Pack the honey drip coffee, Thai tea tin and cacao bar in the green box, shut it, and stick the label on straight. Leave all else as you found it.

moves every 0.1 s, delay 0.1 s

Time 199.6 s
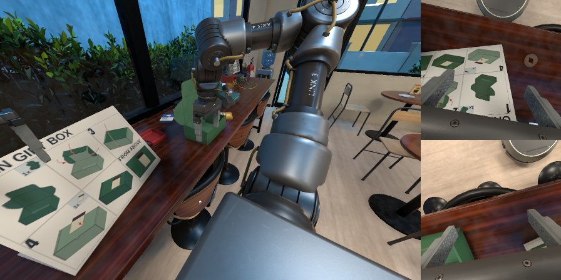C534 R498568368500600500449500414110e559489354 L417541289500600500449500414110e441470218 E441535

hold
E509501
E532503
E564506
E596508
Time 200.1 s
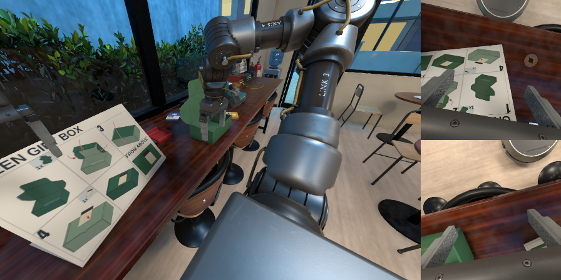C534 R508568368500600500443500418110e568489349 L421541295500600500443500418110e440470223 E445535

E622510
E636512
E637512
E624511
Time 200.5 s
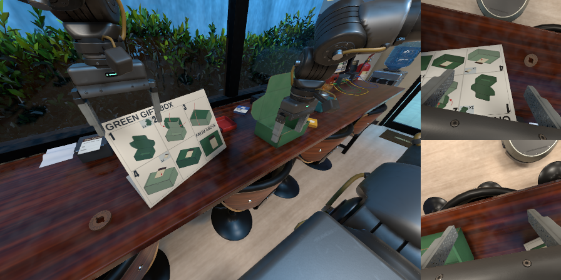C536 R566567352500600500413500451110e612489309 L455540323500600500413500451110e442469250 E471537

E599509
E564506
hold
hold
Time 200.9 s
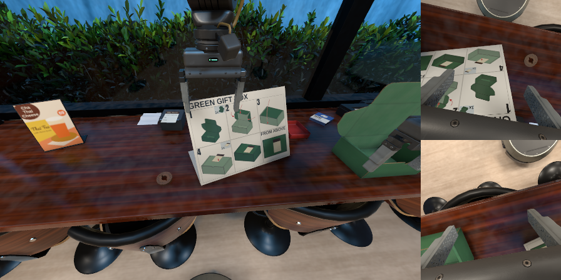C539 R614566308500600500400500497110e635488249 L503539335500600500400500497110e457469276 E498540

hold
hold
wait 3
R500498500 L500498500
R500494500e500494500 L500494500e500494500
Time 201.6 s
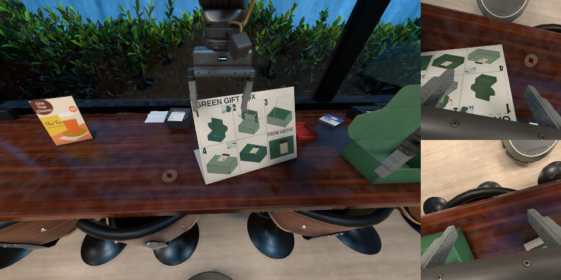C539 R616566305500600500400500500110e635488246 L506539335500600500400500500110e458469277 E500540

R500488500e500487500 L500488500e500487500
R499482500e501482500 L499482499e499481500
R499478499e500479500 L499478499e500479500
R499474499e498476499 L499474500e500478499
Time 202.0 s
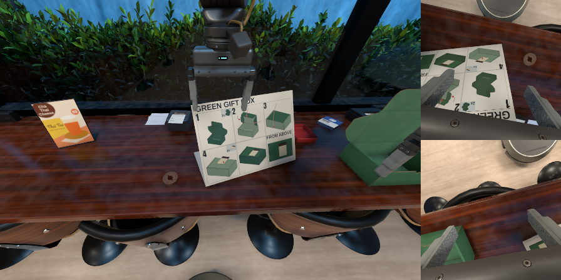C539 R616566305500600500400500500110e635488245 L506539335500600500400500500110e458468277 E500540

R500473500e497476499 L500474500e501479498
R500477500e499479500 L500478500e500479499
R500481500e501481500 L500481500e500480501
R500480500e500480500 L500480500e500479501
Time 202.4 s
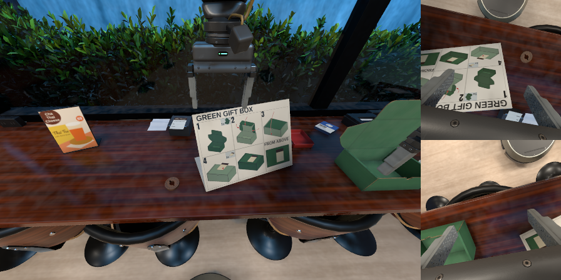C539 R616564305500600500400500500110e634487245 L506538335500600500400500500110e459468276 E500540

R500479500e500479500 L500479500e500479500
R500478500e500479500 L499479500e500479500
R499479500e500479500 L499479500e500479500
R499479500e500478500 L500479500e500479500
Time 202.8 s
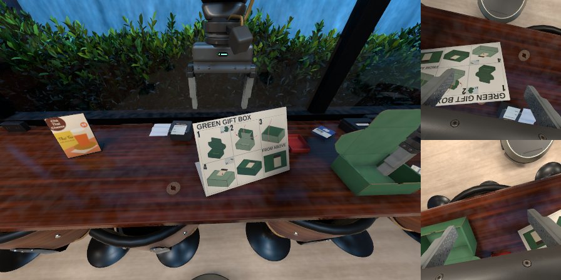C539 R616564305500600500400500500110e634487245 L506538335500600500400500500110e458468277 E500540

R500479500e500479500 L500479500e500479500
R500480500e500480500 L500480500e500479500
R500480500e501480500 L500480500e499479500
R500479499e500479500 L500479499e500479500
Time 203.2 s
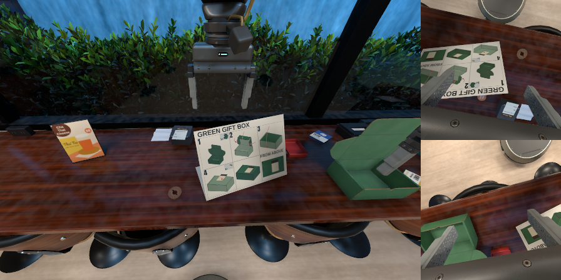C539 R616564305500600500400500500110e634487245 L506538335500600500400500500110e458468276 E500540

R500479499e500479500 L499479499e500479500
R499479500e500479500 L499480500e500479500
R499480500e501480501 L500480500e500479501
R500484500e502481501 L500483500e499480502
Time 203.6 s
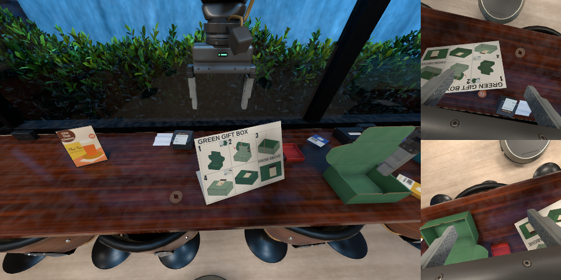C539 R616564305500600500400500500110e634487245 L506538335500600500400500500110e458468277 E500540

R500489500e502486501 L500489500e499484502
R500494500e501493501 L500495500e500492501
hold
hold
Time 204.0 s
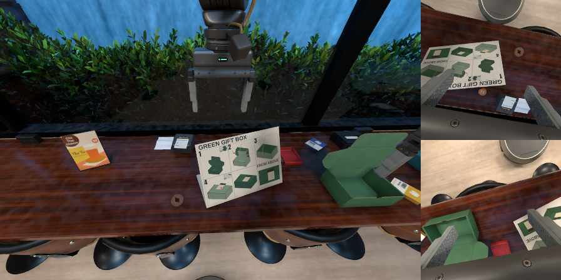C539 R616566305500600500400500500110e635488246 L506540335500600500400500500110e458469277 E500540

hold
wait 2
B500500504
B500500514
B500500526
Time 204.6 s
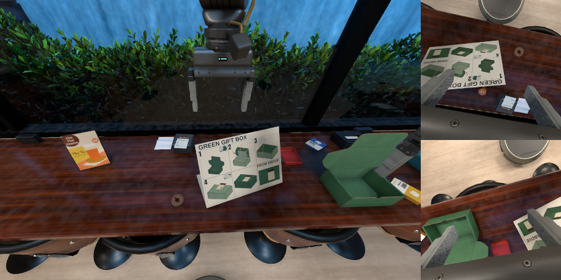C539 R616566305500600500400500500110e635488246 L506540335500600500400500500110e458469277 E500540

R498500501 L497500501 B500500538
R497500502 B500500549
B500500559
B500500566
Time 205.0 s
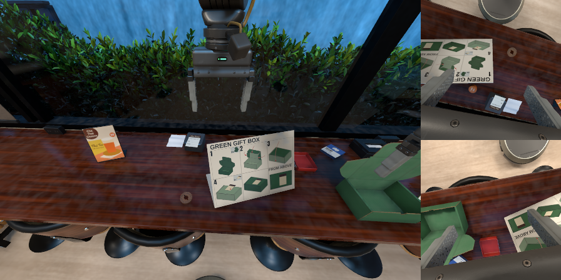C539 R616566306500600500400500500110e635488246 L506540335500600500400500500110e458469277 E500540

R498499500 B500500571
R499499500 L499499499 B500500574
B500500576
B500500577
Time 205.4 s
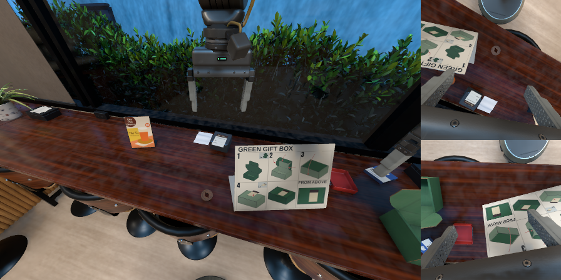C539 R616566306500600500400500500110e635488246 L506540335500600500400500500110e458469277 E500540

B500500572
B500500567
B500500562
B500500555
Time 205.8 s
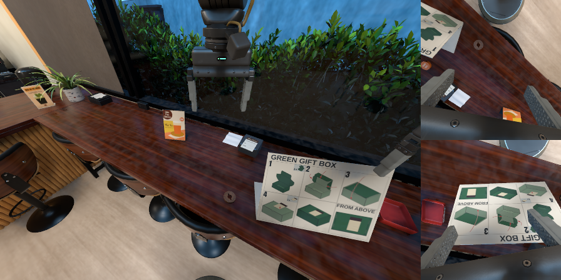C539 R616566306500600500400500500110e635488246 L506539335500600500400500500110e458468277 E500540

B500500543
L501500499 B500500532
R501500498 B500500520
B500500508
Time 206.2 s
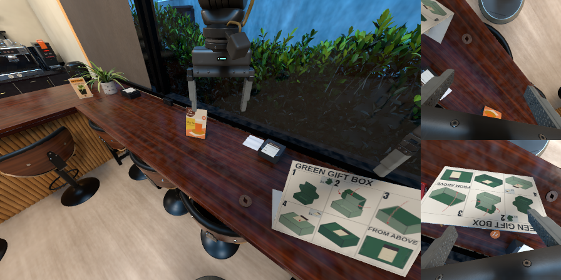C539 R616566306500600500400500500110e635487246 L506539335500600500400500500110e458468277 E500540

R502500498 L502499499
hold
hold
hold
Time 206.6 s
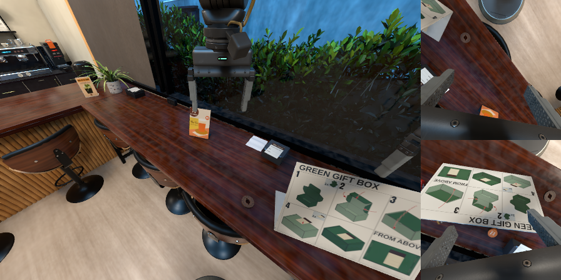C539 R616566305500600500400500500110e635488246 L506539335500600500400500500110e458469277 E500540

hold
R499497508512498504485e512512479
R500495516523496509500e526529459
R503496518528494510500e534547459
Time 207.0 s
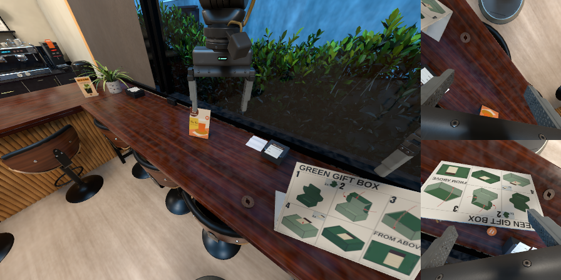C539 R616566307498600507400498498110e638490241 L506540334500600500400500500110e459468276 E500540

R506498520528493508500
R508500527529491505500
R508504534529488502500e526565482
R509509538527486498500e517554488
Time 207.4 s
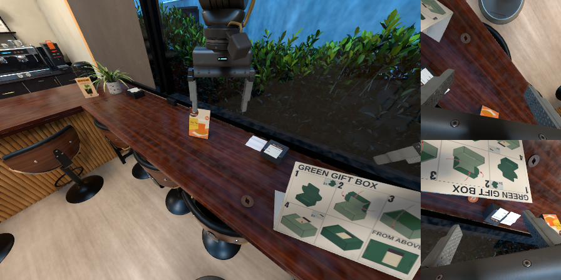C539 R617565315484590541402489487095e652515229 L506539335500600500400500500110e458469278 E500540

R511513540525484495500e512545494
R514520541522482491500e508532503
R518527541519481486500e506523512
R520533541514481483500
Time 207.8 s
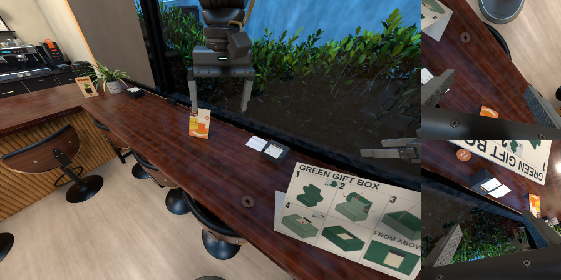C539 R622569331473569568408502462095e658534226 L506539335500600500400500500110e458469277 E500540

R518538540509482481500
R515542539505482478500
R513544537501481475500
R510546534497482474500
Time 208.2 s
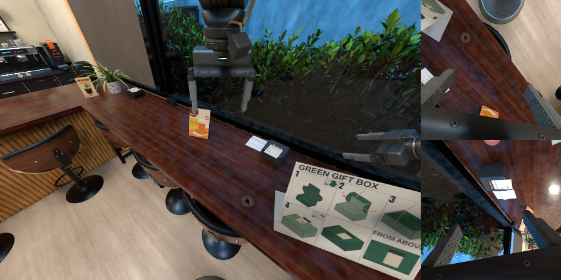C539 R629586351470564571430536438095e660546241 L506539335500600500400500500110e458469277 E500540

R507549531494483473500
R503551526490483471500
R499551522486484471500e477518564
R495548517483486472500e475500561
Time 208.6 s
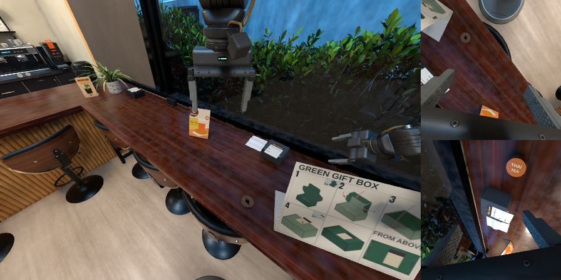C539 R632606365480579558468551420095e655564267 L506539335500600500400500500110e458469277 E500540

R493544513481488472500e471493559
R490541507479491474500e465490560
R487538503478493476500e459486559
R486535500478495477500e452480558
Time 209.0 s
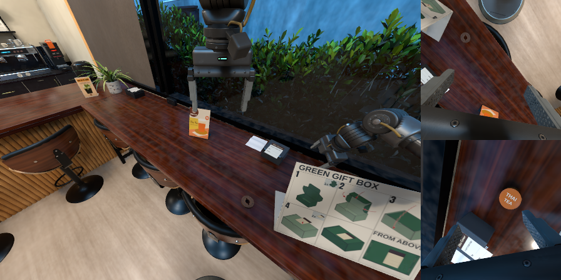C539 R629624372502593537499537407095e643563292 L506539335500600500400500500110e458469277 E500540

R485531497478497479500e443479557
R489521496483499484500e450486543
R496508496492500492500e475495520
Re494499505
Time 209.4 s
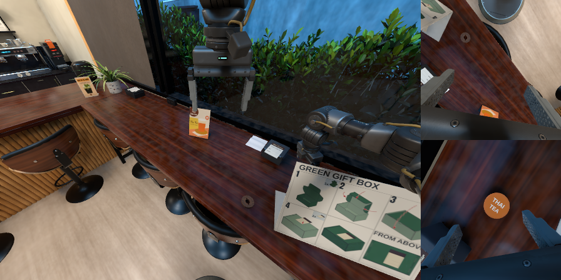C539 R622638372532595507514502401095e622555315 L506539335500600500400500500110e458468277 E500540

hold
R502501498500501500500
hold
hold
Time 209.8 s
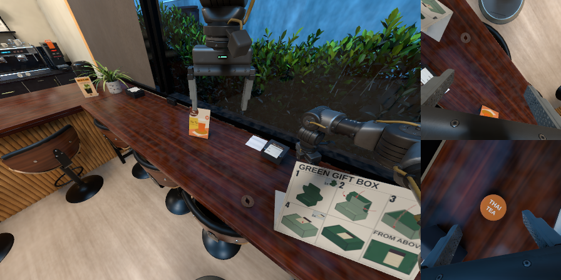C539 R622638372534594505514500401095e619554316 L506539335500600500400500500110e458468277 E500540

hold
hold
R499500499
hold
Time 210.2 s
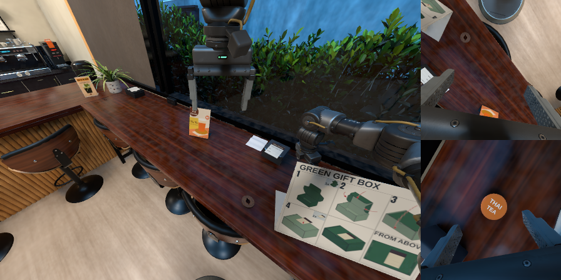C539 R622638371534594504513500401095e620554316 L506539335500600500400500500110e459468277 E500540

hold
hold
R499499501
R500502500
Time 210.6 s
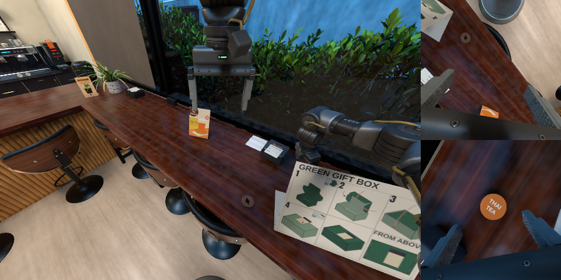C539 R622638372534594504513500401095e619555316 L506539335500600500400500500110e458469277 E500540

R504515498e499502501
R510530496e500505499
R512535498500499500500e497510502
R512533500e497516501
